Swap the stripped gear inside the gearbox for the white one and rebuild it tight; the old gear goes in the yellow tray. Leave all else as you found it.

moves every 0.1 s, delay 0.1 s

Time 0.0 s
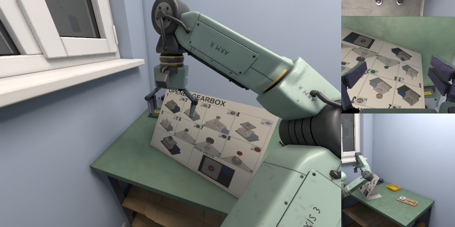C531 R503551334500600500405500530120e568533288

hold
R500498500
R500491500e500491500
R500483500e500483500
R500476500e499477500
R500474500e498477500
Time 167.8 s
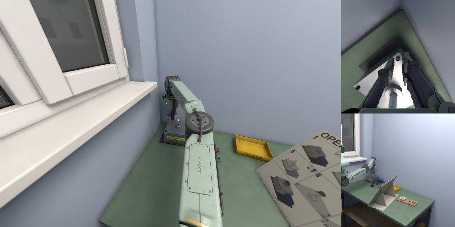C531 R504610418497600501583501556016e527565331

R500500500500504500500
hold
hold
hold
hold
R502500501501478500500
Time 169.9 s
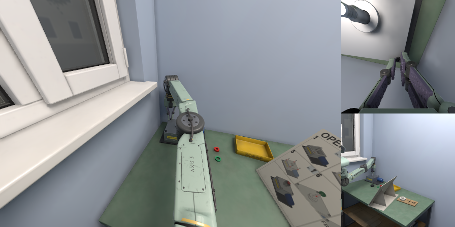C531 R503610421498600502400498498012e519566332

R499500500500496500500
R500500500
hold
hold
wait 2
R501500500499522500500
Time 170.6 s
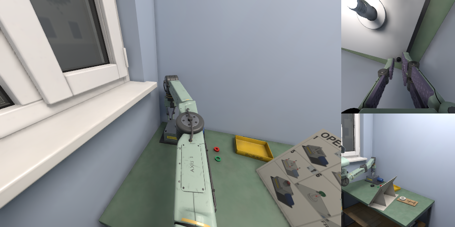C531 R503610421498600502400498492016e519566332

R502500500499544501500
R502500499499554501500
R503500498499553501500
R503500498499553501500
R502500498499554501500
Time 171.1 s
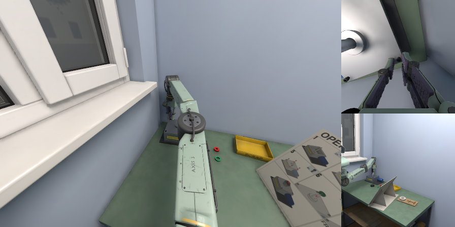C531 R504610420498600502418497557016e520566332

R501500498498554501500
R501500497498554501500
R501501497499554501500
R501500497499553501500
R499500497499554501500
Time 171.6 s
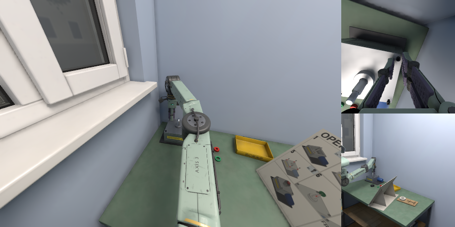C531 R504610419498600502510499599016e524566331

R498500497498555501500
R498500497498553501500
R498500498499551501491
R498500499500534500500
R499500500500514500500
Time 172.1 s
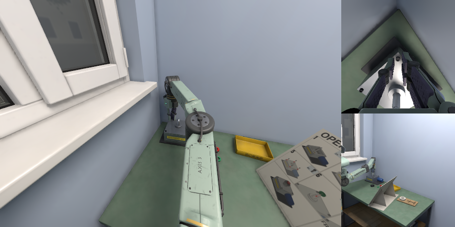C531 R504610418497600502586501551013e527565331

hold
hold
R502499501500478500500
R503499502501457500500
R502499502502447499500
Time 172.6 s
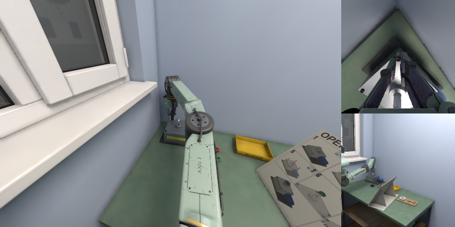C531 R504610418497600501578502562009e527565331

R502500503502446499500
R501500503501445499500
R501500503501445499500
R500500503501445499500
R499500502502446499500
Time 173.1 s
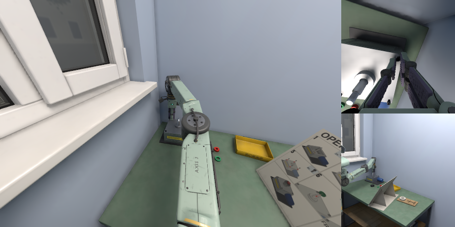C531 R504610419497600501492499600008e524566331

R499500502501446499500
R498500502501445499500
R498500501501445499500
R498500500501445499500
R498500500501446499500
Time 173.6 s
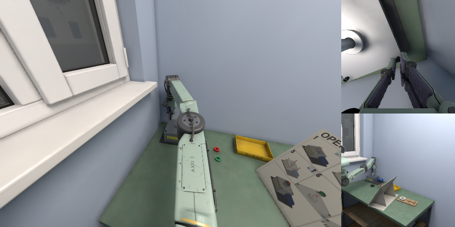C531 R503610421498600502413497550008e520566332

R498500499501449499508
R499500499500467499500
R500500499500485500500
hold
hold
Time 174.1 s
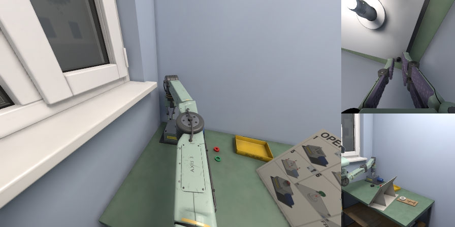C531 R503610421498600502400498493016e519566332

hold
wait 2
R502500500499522500500
R503500500499543500500
R503500499499554501500
R502500498499554501500
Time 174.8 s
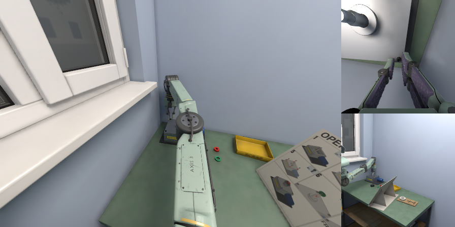C531 R503610421498600502402498521016e519566332

R503500498498554501500
R501500498498554501500
R501501498499555501500
R501500497499553501500
R501500497499553501500
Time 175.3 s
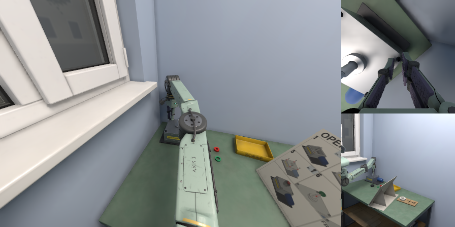C531 R504610420498600501464498593016e522566332

R500500497499555501500
R499500497499554501500
R499500497498555501500
R498500497498554501500
R497500498499551501491e504495498
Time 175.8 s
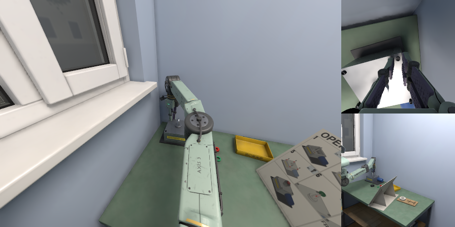C531 R504610418498600502548500588016e526565331

R499500499500533501500
R500500499500515500500
R500500500
hold
hold
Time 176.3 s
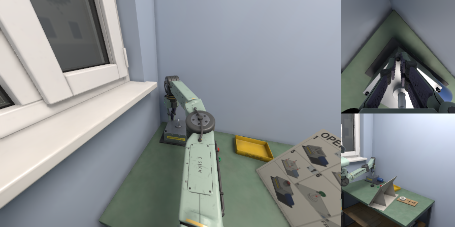C531 R503610418498600502589501545010e527564330

R502500501500478500500
R503500502501456500500
R502500502501447499500
R502500502501446499500
R501500503501446499500
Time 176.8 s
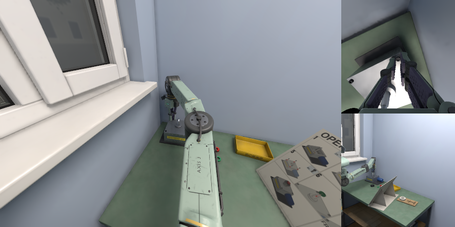C531 R504610418497600501565501576009e526565331

R501500503501445499500
R500500503502445499500
R500500502502445499500
R499500502501446499500
R499500502501446499500
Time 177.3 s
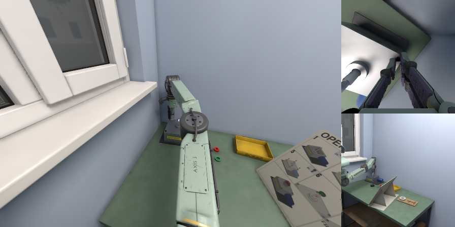C531 R504610420498600502464498593009e522565331

R498500501501446499500
R498500501501446499500
R498500500501446499500
R498500499501449499507
R499500499500467499500
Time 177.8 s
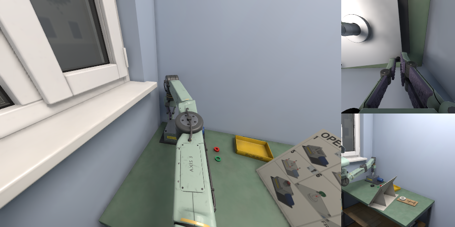C531 R503610421498600502403498522009e519566332

R500500499500486500500
R500501500500496500500
hold
hold
hold
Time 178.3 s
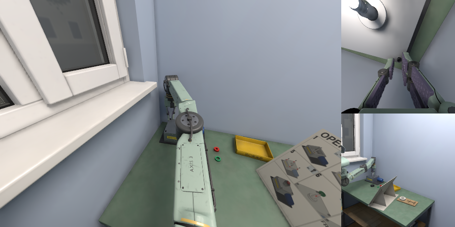C531 R503610421498600502400498492016e518566332

hold
hold
R501500500500522500500
R502500499499544501500
R503500499499553501500
R503500499499554501500
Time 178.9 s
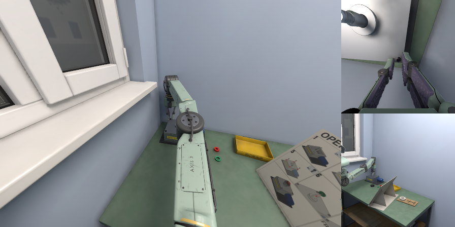C531 R503610421498600502402498522016e519566332

R502500498499554501500
R502500498499554501500
R502500497499554501500
R501500497498554501500
R501500497498554501500
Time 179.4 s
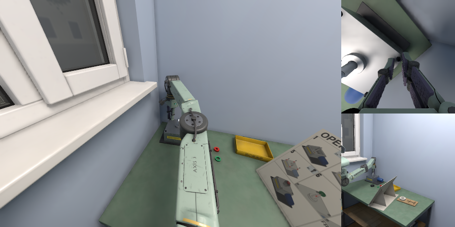C531 R504610420498600502454498589016e523565331

R499500497499554501500
R499500497499554501500
R499499497499554501500
R499500498499553501500
R498500498499551501491
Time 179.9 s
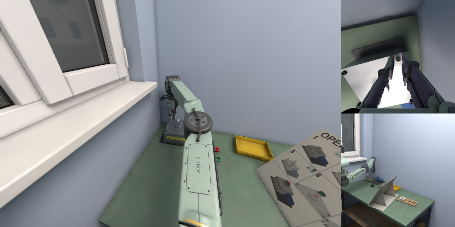C531 R504610418498600501556500583016e526565331

R498500499499534501500
R499500500500515500500
R500500500500503500500
hold
hold
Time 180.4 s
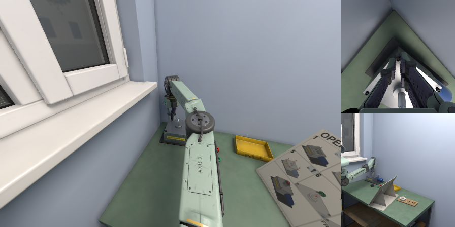C531 R503610418497600502589501545008e527564330

hold
hold
R502500501500478500500
R502500502501457499500
R502500502501446499500
R502500502502446499500
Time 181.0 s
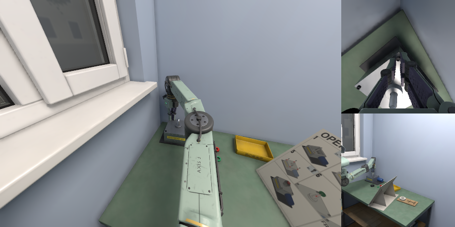C531 R504610418497600501572501570008e526565331

R501500503501446499500
R501500503501445499500
R500500503501445499500
R499501502502447499500
R499501502502445499500
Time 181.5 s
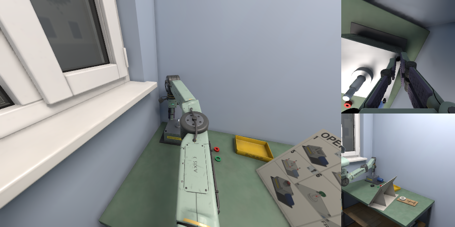C531 R504609419498600501483499599008e522565332

R499501501501446499500
R498501501500446499500
R498501500500446499500
R498501500501445499500
R498501499501448499508
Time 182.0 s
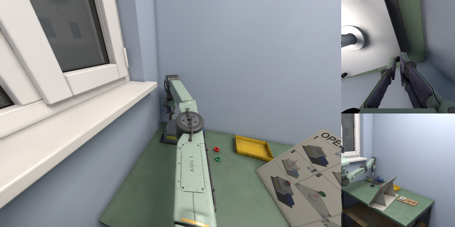C531 R503609421498600502409497542008e519566332

R499501499500466499500
R500501499500485499500
hold
hold
hold
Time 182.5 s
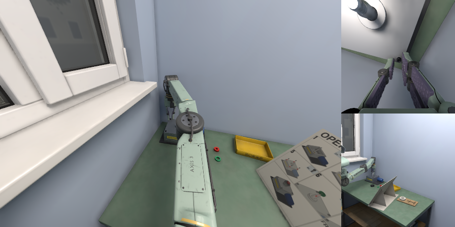C531 R503610421498600502400499492017e519566332

hold
hold
R501500500499522501500
R503500499499543501500
R503500499499553501500
R503500499499554501500
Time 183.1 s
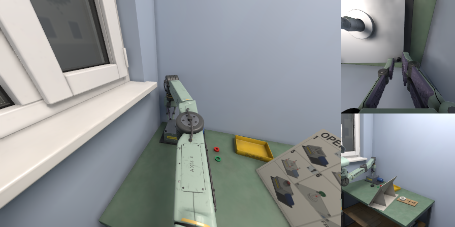C531 R503610421498600501402498522016e519566332

R502500498499554501500
R502500498499554501500
R501500497499554501500
R501500497498554501500
R501500497498555501500
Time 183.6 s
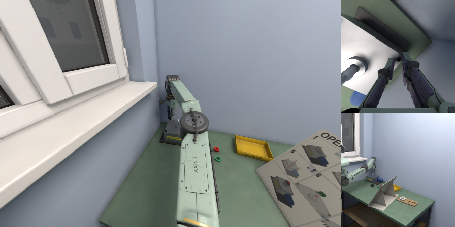C531 R504610419498600502472498596016e523566332

R499500497499554501500
R499500497499554501500
R499500497499555501500
R499500498499554501500
R498500498499551501491
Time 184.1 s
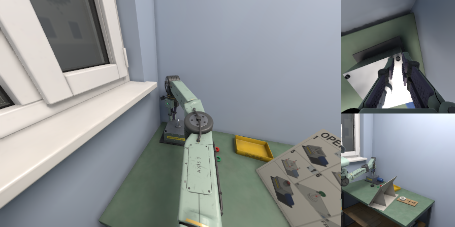C531 R504610418498600501564500577016e526565331

R498500499499533501500
R499500500499515500500
R500500500500504500500
hold
hold
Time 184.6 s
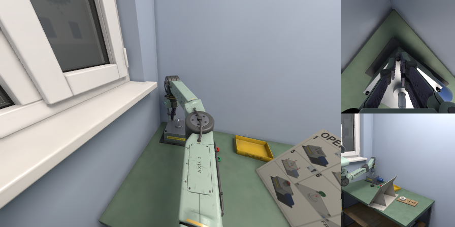C531 R503610418497600501589502545010e527565331

R502500501501478500500
R502500502501456499500
R502500503501446499500
R502500503501447499500
R501500503502446499500
